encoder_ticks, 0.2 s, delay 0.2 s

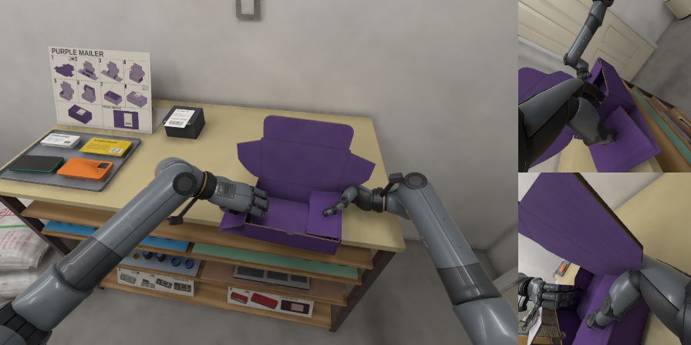R joints 24 26 -13 78 99 -68 20, 584 -75 915, -43 88 -18, 89 38 -26, 96, tips 17 -8 122, 29 106 123, 6 107 124, -18 107 121. L joints 13 39 -20 115 74 -64 -65, 525 105 901, 36 -22 -91, 7 98 -20, 52, tips 17 -12 123, 27 -81 125, 6 -81 125, -16 -81 121. Torso joints 686. Base. Camera 131 13 1444, 70 11 -70, 15 -99 0
2327,2349,1898,2937,3177,1270,2279,96,17,-8,122,29,106,123,6,107,124,-18,107,121,2191,2490,1815,3360,2894,1317,1305,52,17,-12,123,27,-81,125,6,-81,125,-16,-81,121,686,0,0,2048

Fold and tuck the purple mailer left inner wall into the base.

2326,2348,1898,2938,3176,1271,2276,96,15,-7,122,29,106,123,6,106,124,-18,106,121,2205,2527,1869,3420,2934,1271,1361,51,17,-13,123,27,-81,125,6,-81,125,-15,-81,121,686,0,0,2048
